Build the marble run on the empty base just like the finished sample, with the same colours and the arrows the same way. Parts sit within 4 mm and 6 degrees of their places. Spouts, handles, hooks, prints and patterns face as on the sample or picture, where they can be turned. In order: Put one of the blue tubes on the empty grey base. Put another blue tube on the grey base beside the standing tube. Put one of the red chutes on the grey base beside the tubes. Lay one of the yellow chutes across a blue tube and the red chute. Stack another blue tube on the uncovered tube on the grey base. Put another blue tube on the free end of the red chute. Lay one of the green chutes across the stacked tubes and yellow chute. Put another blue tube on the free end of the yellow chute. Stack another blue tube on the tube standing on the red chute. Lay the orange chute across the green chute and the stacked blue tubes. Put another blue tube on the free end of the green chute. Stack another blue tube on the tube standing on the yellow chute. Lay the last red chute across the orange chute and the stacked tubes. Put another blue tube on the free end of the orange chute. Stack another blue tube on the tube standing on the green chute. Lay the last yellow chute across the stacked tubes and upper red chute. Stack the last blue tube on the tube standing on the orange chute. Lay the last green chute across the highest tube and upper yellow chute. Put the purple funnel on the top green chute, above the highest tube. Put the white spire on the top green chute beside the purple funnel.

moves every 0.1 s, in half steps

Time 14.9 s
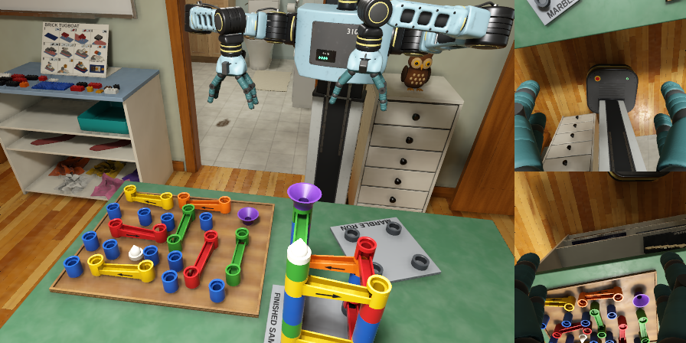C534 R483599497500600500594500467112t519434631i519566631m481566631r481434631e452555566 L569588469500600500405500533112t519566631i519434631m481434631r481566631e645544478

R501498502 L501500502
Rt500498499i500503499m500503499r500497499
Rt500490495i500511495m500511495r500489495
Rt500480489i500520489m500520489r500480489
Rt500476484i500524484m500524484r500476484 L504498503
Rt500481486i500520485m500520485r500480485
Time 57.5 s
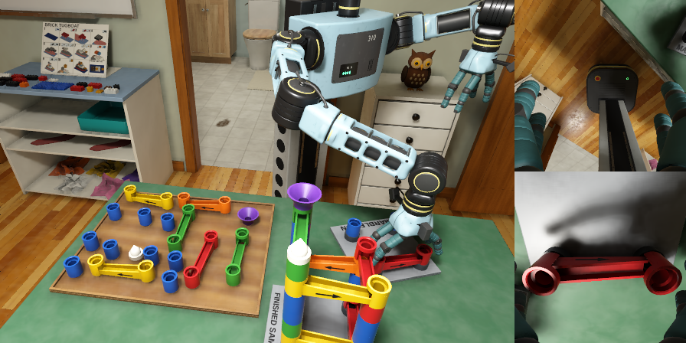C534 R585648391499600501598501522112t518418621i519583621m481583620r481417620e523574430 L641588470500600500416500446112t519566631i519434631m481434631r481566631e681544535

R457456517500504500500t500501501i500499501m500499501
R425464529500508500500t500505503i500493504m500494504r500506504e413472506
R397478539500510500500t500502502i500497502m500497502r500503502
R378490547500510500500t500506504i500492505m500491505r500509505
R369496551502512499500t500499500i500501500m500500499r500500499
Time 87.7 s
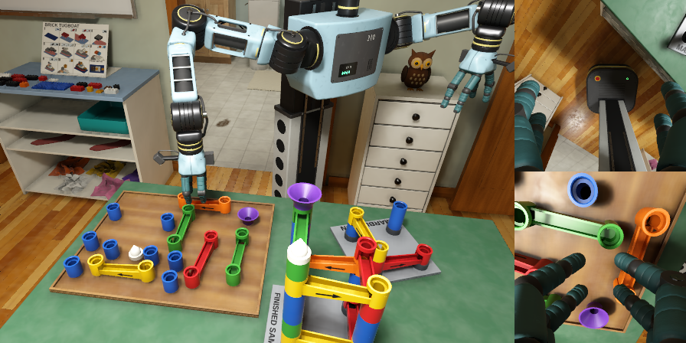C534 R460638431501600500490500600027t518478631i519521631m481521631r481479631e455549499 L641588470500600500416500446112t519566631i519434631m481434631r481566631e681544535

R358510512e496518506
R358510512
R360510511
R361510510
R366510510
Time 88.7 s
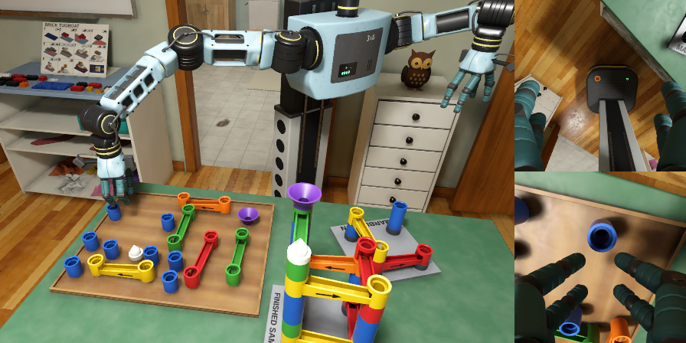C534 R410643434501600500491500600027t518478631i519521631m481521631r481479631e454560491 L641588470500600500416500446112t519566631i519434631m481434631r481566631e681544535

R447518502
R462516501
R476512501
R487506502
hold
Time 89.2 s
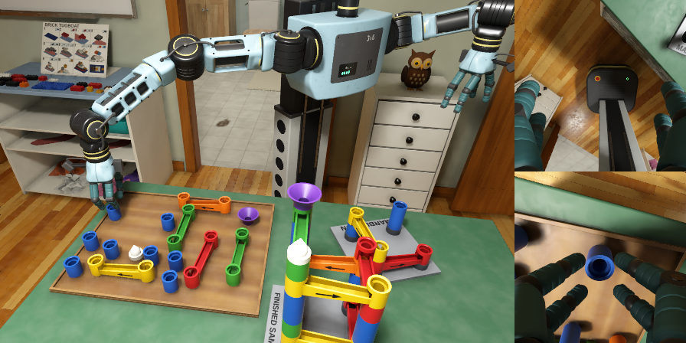C534 R403646434500600500491500600027t518478631i519521631m481521631r481479631e455565485 L641588470500600500416500446112t519566631i519434631m481434631r481566631e681544535

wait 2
R501498502
hold
R501502502
R501506502
R503516501
R503526501e503520492
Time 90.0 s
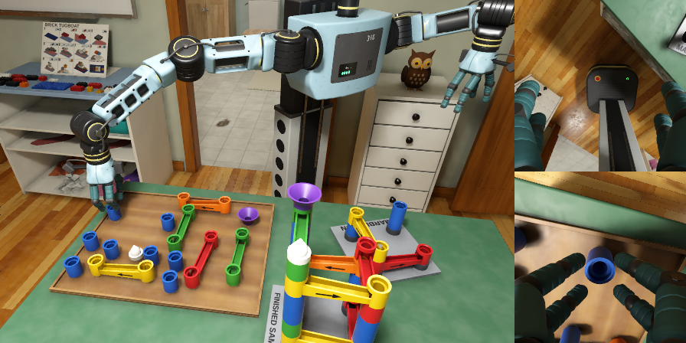C534 R403648434500600500491500600027t518478631i519521631m481521631r481479631e455566484 L641588470500600500416500446112t519566631i519434631m481434631r481566631e681544535

R503532501e502528490
R501534502e504528491
R501528502t500511500i500489500m500489500r500511500e504522491
R501520502t500503499i500496499m500496499r500504499e503514489
R501512502t500504500i500497500m500497500r500503500
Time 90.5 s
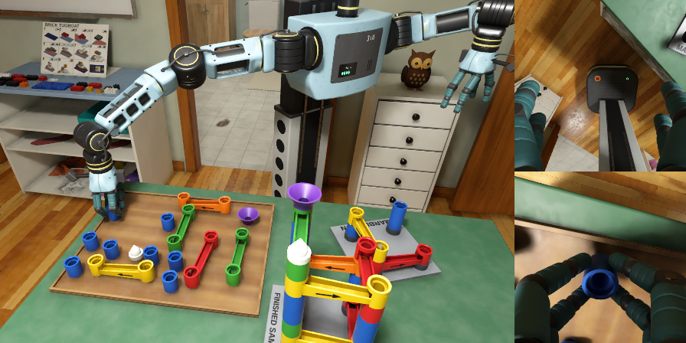C534 R403654434500600500491500600016t518484631i519516631m481516631r481484631e456570482 L641588470500600500416500446112t519566631i519434631m481434631r481566631e681544535

Rt500503500i500496500r500504500
Rt500499501i500497501m500501501r500503501
Ri500496500r500504500
R502498504t500502500i500499500m500499500r500501500
Rt500508498i500492497m500491497r500508497
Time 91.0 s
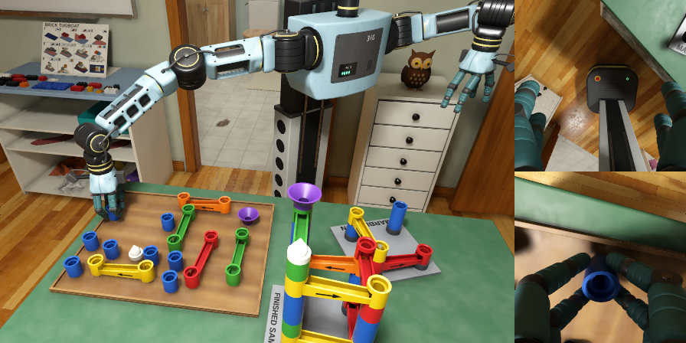C534 R403655434500600500491500600013t518485631i519513631m481517631r481487631e456571482 L641588470500600500416500446112t519566631i519434631m481434631r481566631e681544535

Rt500513495i500485493m500484493r500515493
Rt500513494i500482491m500481492r500518491
Rt500510495
Rm500484493r500515493
R502498504
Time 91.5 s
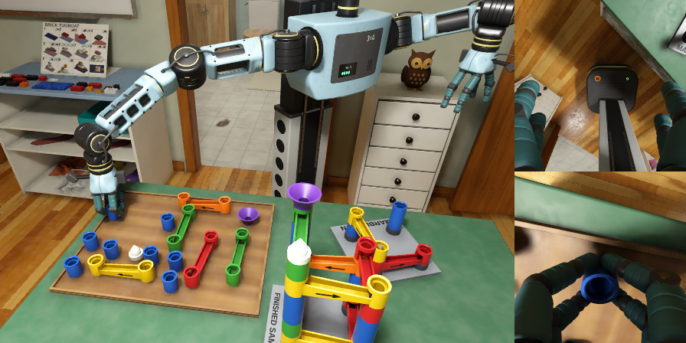C534 R403655434500600500491500600001t519492628i519509629m481513630r481489630e456570482 L641588470500600500416500446112t519566631i519434631m481434631r481566631e681544535

Ri500487494
hold
R502496504
hold
hold
hold
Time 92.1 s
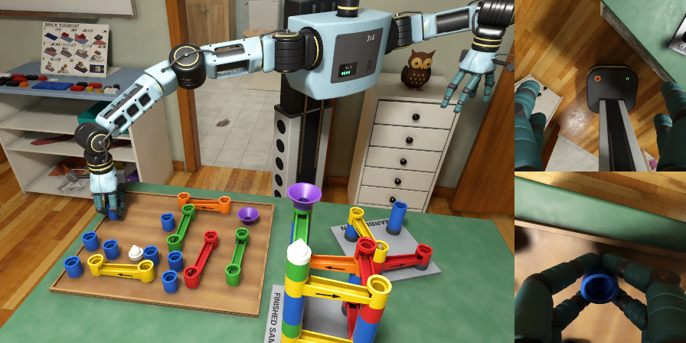C534 R404654434500600500491500600001t519492628i519509629m481513630r481489630e456570482 L641588470500600500416500446112t519566631i519434631m481434631r481566631e681544535

R504488503
R505474502
R512450501
R520430499
R543416496
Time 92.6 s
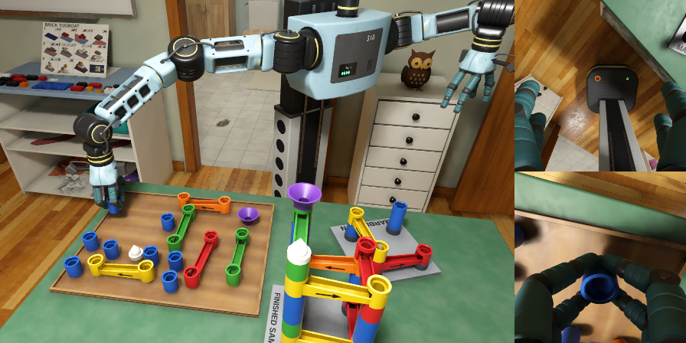C534 R405647434500600500491500600001t519492628i519509629m481513630r481489630e455566486 L641588470500600500416500446112t519566631i519434631m481434631r481566631e681544535

R569412490
R598428481
R621452477499502498500e502450544
R635474474e503464532
R639484474e504472521
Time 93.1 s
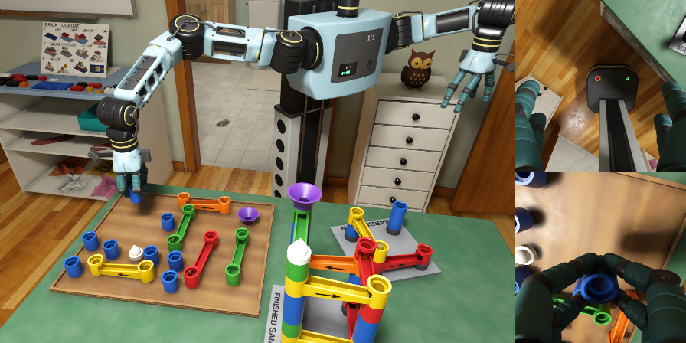C534 R426636429499600500492500600001t519492628i519509629m481513630r481489630e455554495 L641588470500600500416500446112t519566631i519434631m481434631r481566631e681544535

R642488475499502498500e504476512
R644490474e504480498
R645490475e503486489
R645492475501502497500e502492479
R644492474e502498472
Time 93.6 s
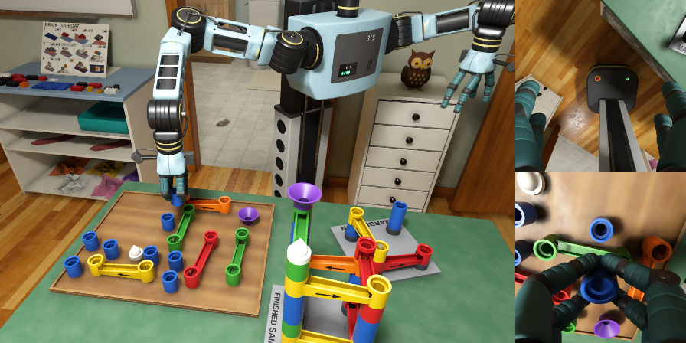C534 R454634424499600500493500600001t519492628i519509629m481513630r481489630e455550495 L641588470500600500416500446112t519566631i519434631m481434631r481566631e681544535

R644492474
R642490475499502498500
R642490475
R642490475499502498500
R642490475
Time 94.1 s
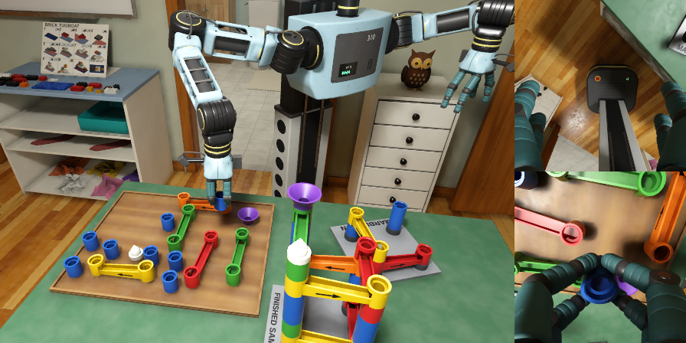C534 R483632418499600500494500600001t519492628i519509629m481513630r481489630e456550486 L641588470500600500416500446112t519566631i519434631m481434631r481566631e681544535

R642490475
R641490473499502498500
R641490473
R640490475499502498500
R640488475
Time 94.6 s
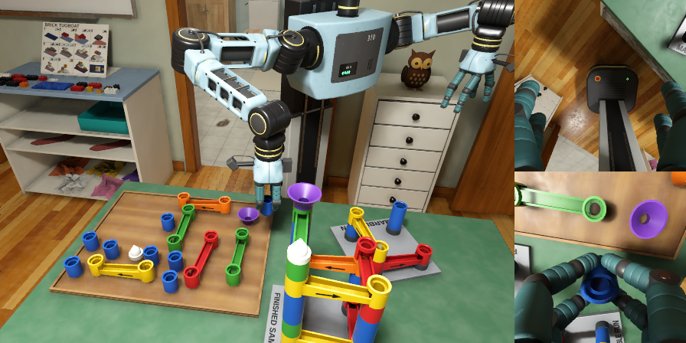C534 R511631412499600500495500600001t519492628i519509629m481513630r481489630e460557470 L641588470500600500416500446112t519566631i519434631m481434631r481566631e681544535

R640488475499502498500
R642488475
R642490475499502498500
R641490473
R640490475500502500500e598548411
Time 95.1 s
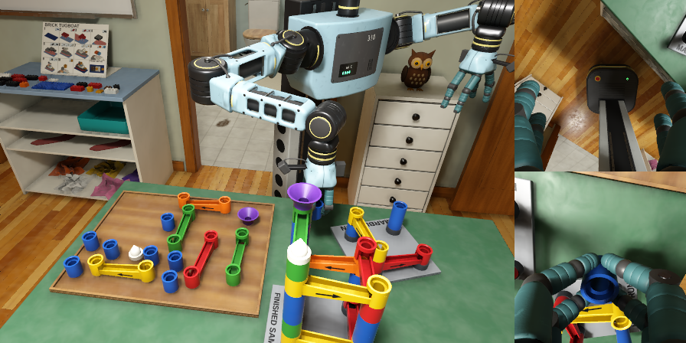C534 R539629406500600500497500600001t519492628i519509629m481513630r481489630e473568450 L641588470500600500416500446112t519566631i519434631m481434631r481566631e681544535

R641488473
R640488475
R642488475497502499500
R640492475
R638498475
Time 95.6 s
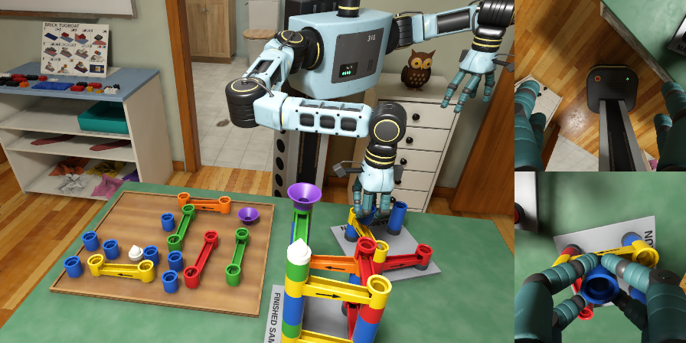C534 R567627400499600500498500600001t519492628i519509629m481513630r481489630e496575436 L641588470500600500416500446112t519566631i519434631m481434631r481566631e681544535

R632508477499502498500
R621516478
R609522480
R592524482
R580522486
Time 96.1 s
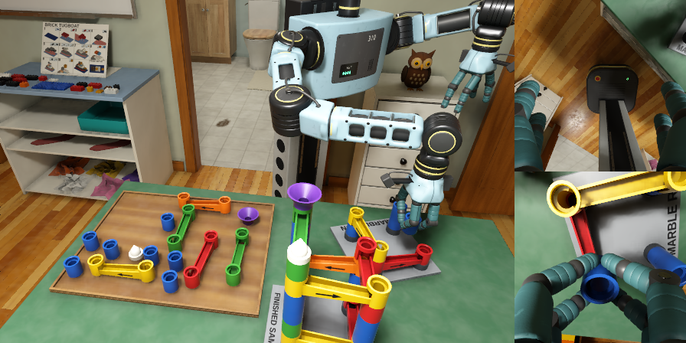C534 R590631396500600501499499600001t519492628i519509629m481513630r481489630e520578431 L642588470500600500416500446112t519566631i519434631m481434631r481566631e681544535

R565520487497502499500
R553516489
R537512493
R525508496
R515504499
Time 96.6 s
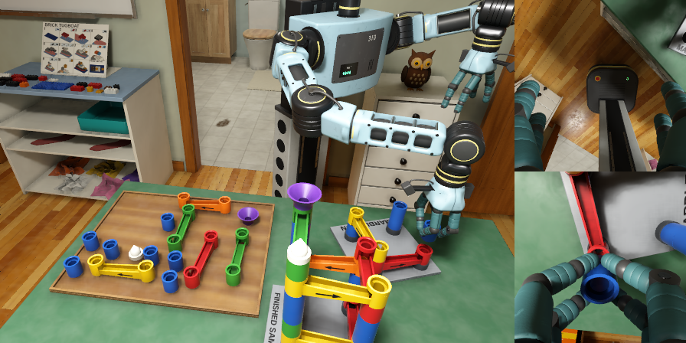C534 R600634394500600500499500600001t519492628i519509629m481513630r481489630e532579432 L642588470500600500416500446112t519566631i519434631m481434631r481566631e681544535

hold
hold
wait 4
R496500500
hold
hold
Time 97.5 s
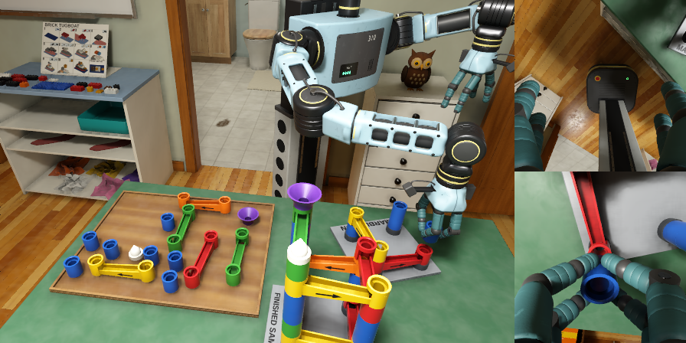C534 R600634394500600500500500600001t519492628i519509629m481513630r481489630e533579432 L642588470500600500416500446112t519566631i519434631m481434631r481566631e681544535

hold
hold
R497504504499500498500
R497512504500500496500
R497524504501500493500
R496532502501500493500
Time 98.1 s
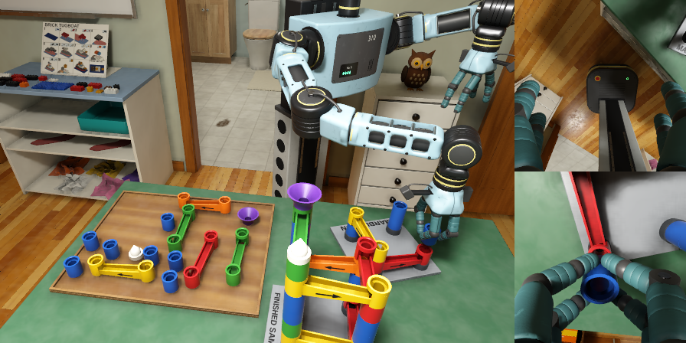C534 R600636394502600500500500600001t519492628i519509629m481513630r481489630e532580432 L642588470500600500416500446112t519566631i519434631m481434631r481566631e681544535

R496534502499500494500
R498530501
R499524503
R499520503
R499518503
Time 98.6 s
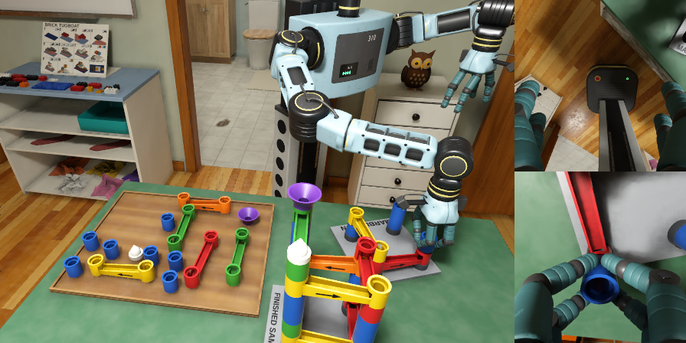C534 R600642394504600499500501600000t519492628i519509629m481513630r481489630e531583433 L641588470500600500416500446112t519566631i519434631m481434631r481566631e681544535

R499518503
R499522503
R498524501
hold
R498518501
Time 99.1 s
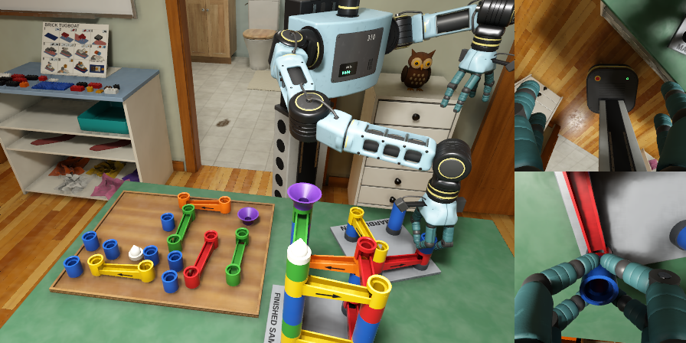C534 R600643394505600499499501600000t519492628i519508628m481512629r481489630e531583433 L641588471500600500416500446112t519566631i519434631m481434631r481566631e681544535

R498512501
R498504501
hold
hold
hold
hold
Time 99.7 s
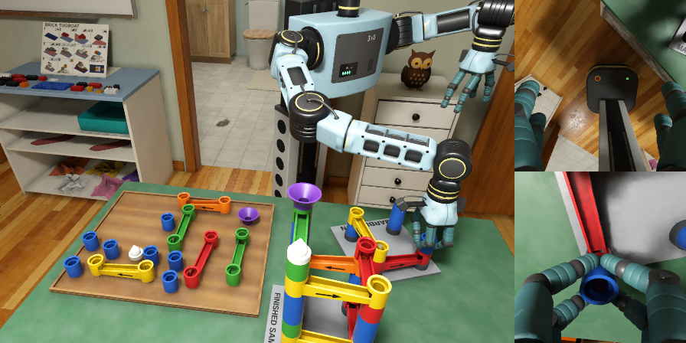C534 R600643394505600499500501600000t519492628i519508628m481512629r481489630e531583433 L641588470500600500416500446112t519566631i519434631m481434631r481566631e681544535

R498502501t499504499i500491496m500488495r500513494
Rt499495501i500501500m500498499r500502498
R498500501t499486503i500513503m500509502r500490501
Rt499483503i500517503m500513502r500486502
R498498501t499482503i500519503m500514502r500485502
R498494501t500492501i500509501m500507501r500491501
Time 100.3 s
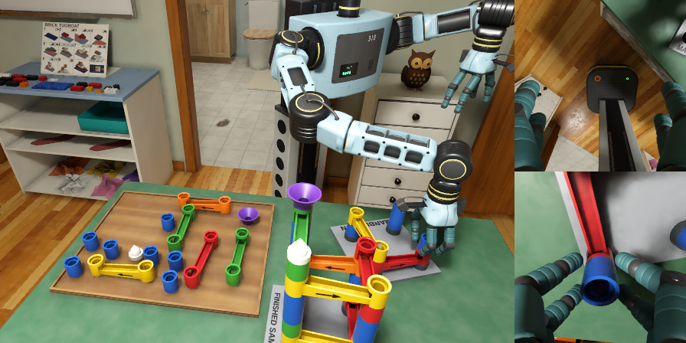C534 R600643394504600500499500600034t518474631i519524631m481524631r481476631e531583433 L642588470500600500416500446112t519566631i519434631m481434631r481566631e681544535

R497484504t500492500i500510500m500509500r500491500
R496472505t500496500i500505500m500505500r500495500
R491450505t500491500i500510500m500511500r500490500
R479436506t500496500i500505500m500505500r500495500
R443440511t500489500i500512500m500512500r500488500
